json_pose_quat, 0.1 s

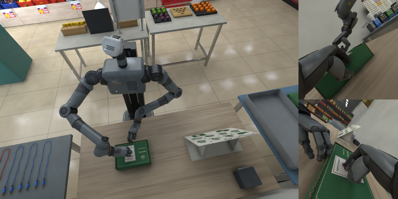R 518 -8 869, -2 36 -93, 7 93 36, 0, tips 24 44 80, 24 53 126, 6 44 75, -13 40 67. L 411 1 834, 61 -20 -77, -73 24 -64, 26, tips 17 -26 123, 25 -68 125, 6 -68 124, -13 -40 66. Base. Camera 793 172 1975, -55 -1 -83, 4 100 -4
{"right": {"position": [0.518, -0.008, 0.869], "rotation": [0.016, -0.034, -0.983, -0.182], "gripper": 0.000, "thumb": [0.024, 0.044, 0.080], "index": [0.024, 0.053, 0.126], "middle": [0.006, 0.044, 0.075], "ring": [-0.013, 0.040, 0.067]}, "left": {"position": [0.411, 0.001, 0.834], "rotation": [0.200, -0.552, 0.762, -0.273], "gripper": 0.026, "thumb": [0.017, -0.026, 0.123], "index": [0.025, -0.068, 0.125], "middle": [0.006, -0.068, 0.124], "ring": [-0.013, -0.040, 0.066]}, "base": [0.000, 0.000, 0.000]}

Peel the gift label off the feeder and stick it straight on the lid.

{"right": {"position": [0.504, -0.011, 0.858], "rotation": [0.022, -0.032, -0.984, -0.175], "index": [0.024, 0.049, 0.124]}, "left": {"position": [0.412, 0.001, 0.834], "middle": [0.006, -0.068, 0.125], "ring": [-0.013, -0.040, 0.067]}, "base": [0.000, 0.000, 0.001]}
